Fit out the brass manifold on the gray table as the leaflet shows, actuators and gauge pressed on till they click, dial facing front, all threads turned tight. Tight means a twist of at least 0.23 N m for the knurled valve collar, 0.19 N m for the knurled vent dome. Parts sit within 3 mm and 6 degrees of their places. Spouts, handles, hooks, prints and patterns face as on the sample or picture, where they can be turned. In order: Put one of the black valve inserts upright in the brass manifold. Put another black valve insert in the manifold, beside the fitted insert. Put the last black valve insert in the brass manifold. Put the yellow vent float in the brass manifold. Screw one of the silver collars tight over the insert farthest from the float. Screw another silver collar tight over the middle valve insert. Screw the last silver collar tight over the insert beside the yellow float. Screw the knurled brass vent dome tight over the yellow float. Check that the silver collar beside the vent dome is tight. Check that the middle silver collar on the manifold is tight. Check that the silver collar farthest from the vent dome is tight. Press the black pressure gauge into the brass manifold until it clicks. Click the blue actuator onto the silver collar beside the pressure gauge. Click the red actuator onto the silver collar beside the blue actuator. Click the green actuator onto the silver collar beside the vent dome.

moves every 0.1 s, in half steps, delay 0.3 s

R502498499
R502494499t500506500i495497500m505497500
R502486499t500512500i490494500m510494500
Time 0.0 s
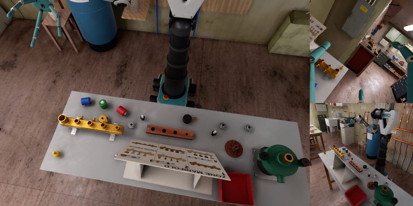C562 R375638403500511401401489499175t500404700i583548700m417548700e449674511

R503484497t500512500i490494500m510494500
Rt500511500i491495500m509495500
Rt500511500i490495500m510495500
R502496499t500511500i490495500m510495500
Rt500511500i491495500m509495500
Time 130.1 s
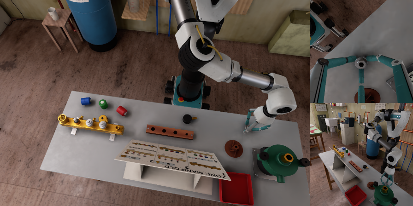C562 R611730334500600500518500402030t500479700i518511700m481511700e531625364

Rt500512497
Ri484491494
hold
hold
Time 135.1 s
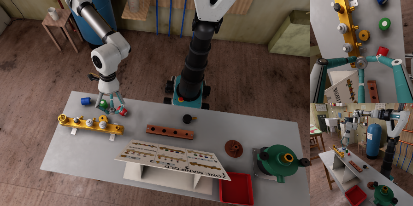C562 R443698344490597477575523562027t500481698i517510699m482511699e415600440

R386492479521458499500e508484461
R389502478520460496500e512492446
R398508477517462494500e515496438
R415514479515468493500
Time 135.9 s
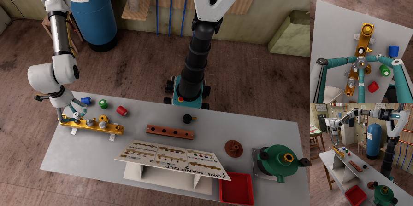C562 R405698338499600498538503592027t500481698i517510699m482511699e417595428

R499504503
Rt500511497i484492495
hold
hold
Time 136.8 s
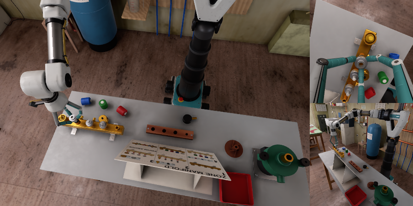C562 R400702337500600499532501595028t500480699i517510699m482510699e419597423

hold
R503496503502476499500
R503496503502458499500
R505500503500460500500
R505506503500478500500
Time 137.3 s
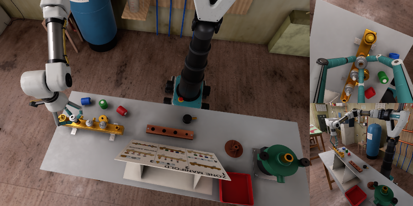C562 R401702337500600499532501595028t500480699i517510699m482510699e419597423

R504512505
R503518503
R503520503
R503520501
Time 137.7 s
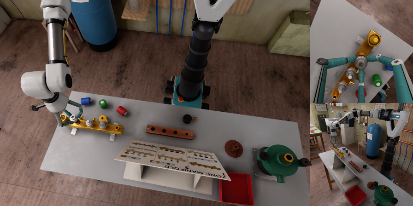C562 R401703337500600500512500599028t500480699i517510699m482510699e419598423

R503520503e505504484
R503520503e506504481
R503516503e505504484
R503510503e503510491
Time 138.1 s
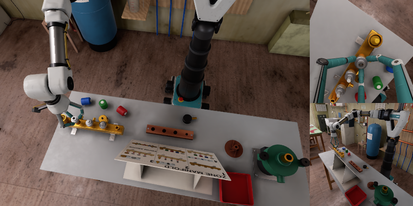C562 R401707337500600500512500599028t500480699i517510699m482510699e419599422

R503506503
hold
Rt500513496i481490493m518489493
Rt500515495i479489492m520488492
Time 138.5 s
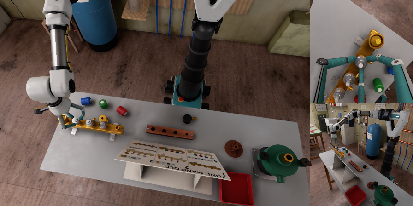C562 R401710337500600500512500599028t500480699i517510699m482510699e420599420

Rt500517495i477488491m522486492
R503498503501506502500m522486491
R505498503500546500500
R505498503502590499500
R503498503502622499500t500514496i480490492m518488493e504504492
R503498503502634499500t500516495i478489491m520487492
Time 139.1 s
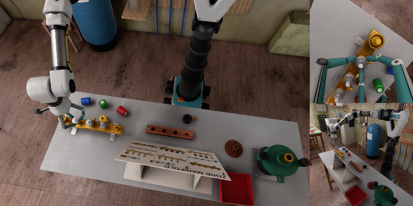C562 R401710337500600500513500599027t500480699i517510699m482510699e420600421

R503498503500636500500t500517495i477488491m521486492e502496493
R503498503500638500500
R503498503500638500500
R505498503500638500500e503498489
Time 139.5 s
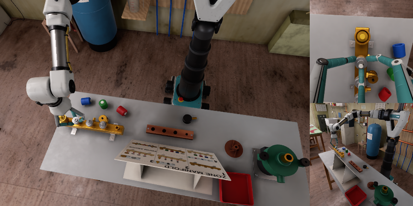C562 R401710337501600501568499573027t500480699i517510699m483510699e420600420

R503498503500638500500
R503498503500638500500
R503498503500638500500t500514496i480490493m518487493
R503498503500638500500t500512497i483491494m516489494e503496489
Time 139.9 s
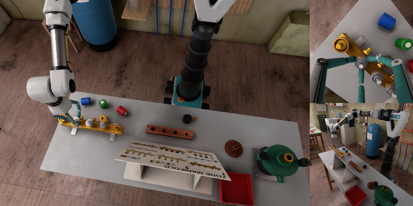C562 R401710337501600500600499499027t500480699i517510699m482510699e420599421

R503498503499636498500t500514496i481490493m518487493
R503498501499636498500t500515496i478488492m521486492
R503498503499638498500t500516495i477487491m522486491
R503498503502638499500
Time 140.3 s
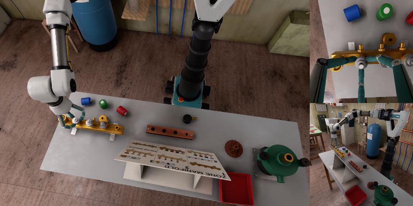C562 R401710337500600499567500426027t500480699i517510699m482510699e420598420

R503498503502638499500t500514496i481489493m518487493
R503498503500638500500t500515495i478488491m520486492
R503496503500638500500t500516495i477487491m521485491
R503496503500638500500
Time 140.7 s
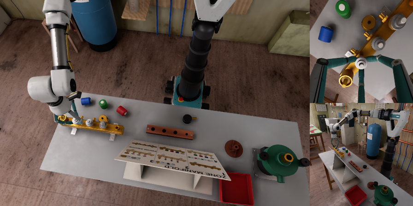C562 R401710337500600499491499400027t500480699i517510699m482511699e420598420

R503496503500638500500e502498493
R503496503500638500500
R503496503500638500500
R503496503500632500500e503498491
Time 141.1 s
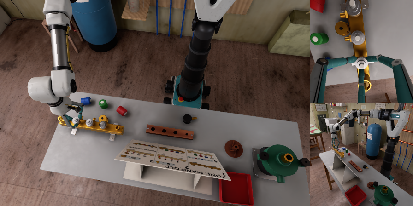C562 R401710337500600500420500440027t500481698i517510699m482510699e420599420

R503496503500606500500
R503496503500578500500
R503496503500556500500
R503496503500548500500
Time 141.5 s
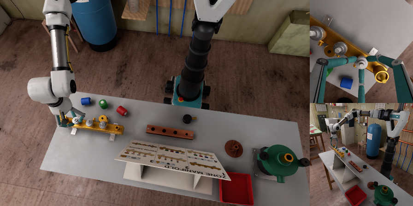C562 R401710337500600500402500518027t500480698i517510699m483510699e420598419

R503496503500546500500e501512502
R503496503498550501500
R503496503500576500500
R503496503500598500500t500510497i485492494m513490495
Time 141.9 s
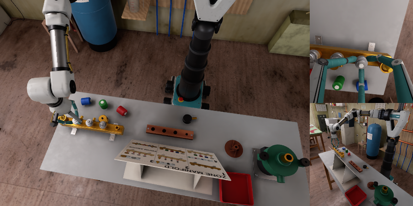C562 R401710337500600501417500556027t500480699i517510699m483510699e421597419

R505496503500584500500t500504499i495497499m504497499
R505496503500542500500t500499500i500501500m499500500
R505496503500474500500i501501500m499501500
R503498503501416502500t500499500i501501500m498501500e503504495
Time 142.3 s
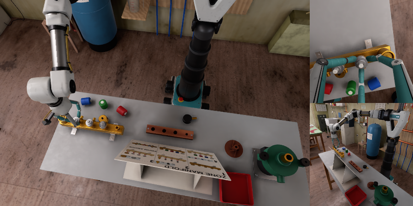C562 R401710337500600500447500585027t500480699i517510699m483510699e420599420

R503498503501378502500t500498500i501501500m498501500
R503496501498364501500t500496500i505502500m496502500
R503496501500362500500t500495500m496502500e502504499
R503498503500362500500
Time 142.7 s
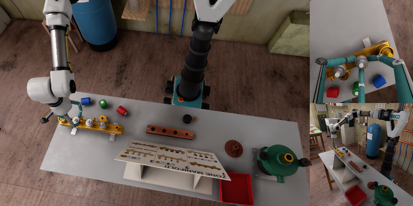C562 R401710338500600501447499585032t500478699i519512700m481511699e420599420

R503496501500362500500
R503498503500362500500e501506497
R503496501500362500500
R503496501498362501500t500500501m499500501
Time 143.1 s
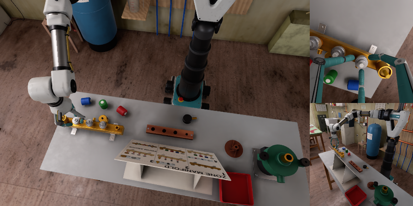C562 R401710337499600500402499519042t500473699i524514700m477514699e420600420

R503496501500362500500e502506499
R501498504500362500500
R503498503500362500500e503504495
R503498503500362500500
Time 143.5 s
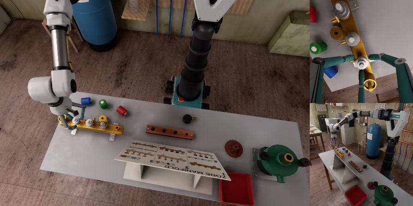C562 R401710337500600500420500440043t500472699i524514700m476514699e420600421

R503496503500362500500
R503496501500362500500e503506497
R503496501498362501500
R503496501498362501500e502504493
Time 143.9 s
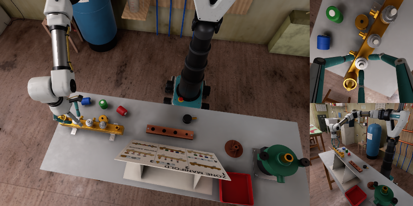C562 R401710337500600500491500400043t500472700i524514700m476514700e420601421

R503496503498362501500
R503496503501362502500e504500492
R503498501501362502500
R503496501501362502500
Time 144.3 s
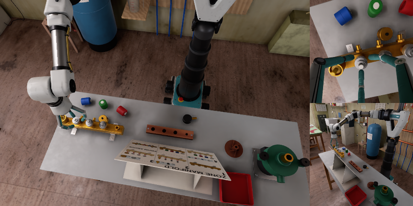C562 R401710337501600499567499426043t500472700i524514700m476514700e420602422

R503496501500362500500
R503496503500362500500e503506495
R503496503498362501500
R503496501498362501500t500504500i497498500m503498500e502500493
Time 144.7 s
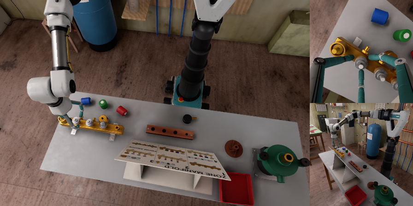C562 R401710337501600500600499500043t500472700i524514700m476514700e420602421

R503496501498362501500t500506500i495497500m505497500
R503496501500368500500t500506500m505497500
R503496503500408500500t500506500i495497500m505497500
R503498503500452500500t500506500i495497500m505497500
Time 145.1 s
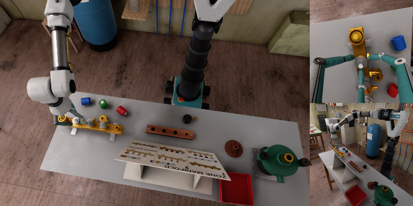C562 R401710338500600500567499574042t500473700i524514700m476514700e420602422

Rt500501500i495497500m505497500
Rt500508497i492495497m509496497
Rt500515494i484490493m517491493
R503498503500508500500t500521493i477487490m524487490
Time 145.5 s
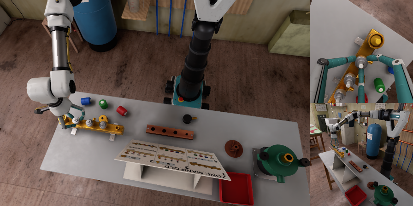C562 R401710337500600501513499599030t500479700i519511700m481510700e420603421

R503496503500546500500t500520493e503498495
R503496503500590500500
R503496503500622500500t500519494
R503496503500636500500e502500493
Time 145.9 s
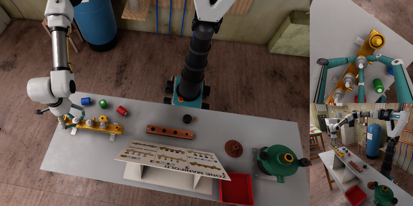C562 R401711337500600501513499599027t500480699i517510699m483510700e420603421

R503496503500638500500
R503496503500638500500
R503496503500638500500e502498493
R503496503502638499500
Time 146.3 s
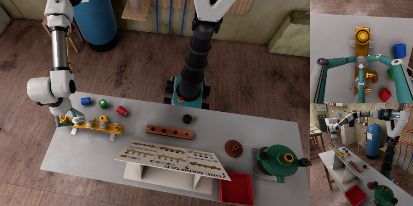C562 R401711337501600500568499573027t500480699i517510699m483510700e420603422

R505496503502638499500
R505496503502636499500
R505496503500636500500m522486490e502498493
R503498503500638500500
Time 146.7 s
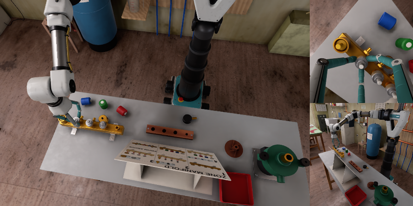C562 R401711337501600500600499499027t500480699i517510699m483510700e420602421

R505496503500638500500
R505496503500638500500
R503496503500638500500e502500493
R503496503500638500500
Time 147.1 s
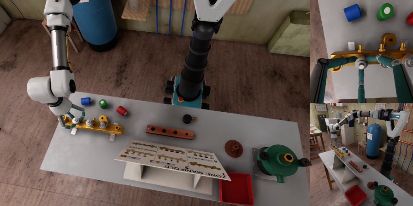C562 R401711337501600500567499426027t500480699i517510699m483510699e420601421

R503496503500638500500
R503496503500638500500e503500489
R503496503500636500500
R503496501500636500500
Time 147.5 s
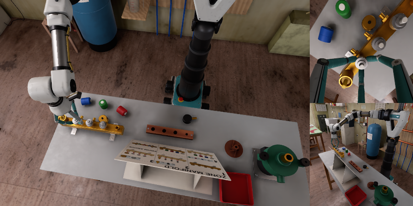C562 R401711337500600500491500400027t500481699i517510699m483510699e420601421

R503496501500638500500e504500492
R503496503500634500500
R503496503500608500500
R503496503500578500500
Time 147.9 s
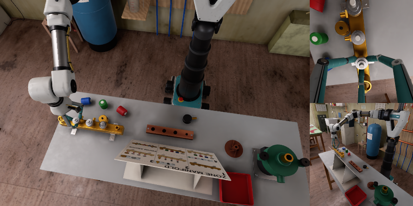C562 R401711337500600500421500439027t500481699i517510699m483510699e420600421

R503496503500556500500e503498491
R503496503500548500500
R503496503500544500500
R503496503500544500500t500518494m521485491
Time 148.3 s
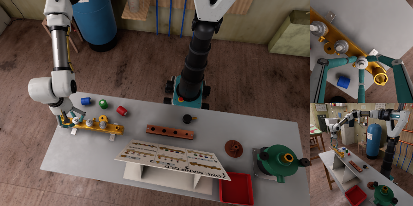C562 R401711337500600500400500503027t500481699i518510699m483510699e420600421

R503496503500544500500
R503496503500546500500
R503496503500546500500
R503496503500546500500
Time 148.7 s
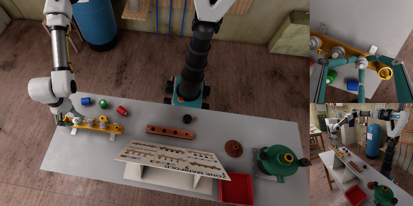C562 R401711337500600500405500531027t500481699i518510699m483510699e420599420

R503496503500544500500
R503496503500550500500e503498491
R503496503500576500500
R503496503500598500500t500513496i482490493m516488494
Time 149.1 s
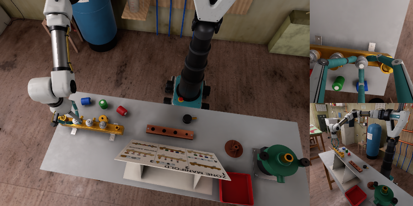C562 R401711337500600500419500559027t500481699i518510699m483510699e420600420

R503496503500584500500t500505499i494497498m506496498
R503496503500544500500t500499500i501500500m500501500
R503496503501474502500t500499500i501501500m499501500e503500491
R503496503501416502500t500499500i501501500m498501500
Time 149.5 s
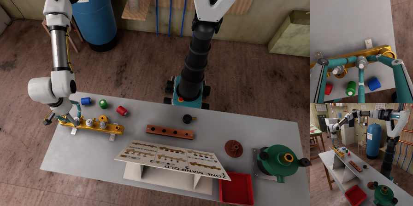C562 R401711337500600500454500589027t500480699i518510699m483510699e420599420

R503496501500378500500t500499500i502501500m498501500
R503496501500370500500t500495500i505503500m495503500
R503496501500392500500t500494500i505503500e502508493
R503496503500422500500t500496500i503502500
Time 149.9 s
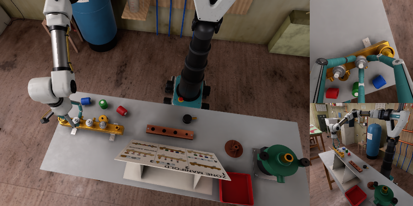C562 R401711338500600500447499585032t500477700i519511700m481511699e420599420

R504496501500444500500
R505496503500452500500
R503498503500454500500
R503496501498450501500
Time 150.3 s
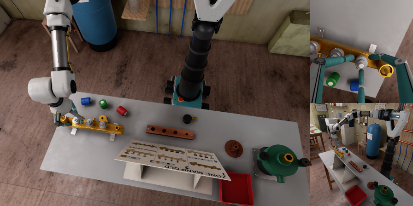C562 R401711338500600500406500533043t500472700i525514700m476513699e420600420

R503496501498424501500e501500497
R503496503500394500500
R503496503500372500500
R503496501500364500500e503504495
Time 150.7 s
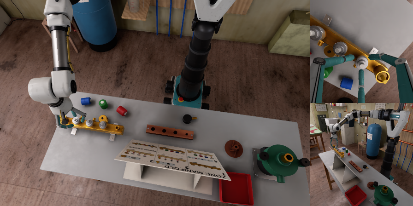C562 R401711338500600500400500504043t500472700i525514700m476514699e420600421

R501498504500364500500
R503496503500362500500
R503498503500362500500
R503496501498362501500e501508496
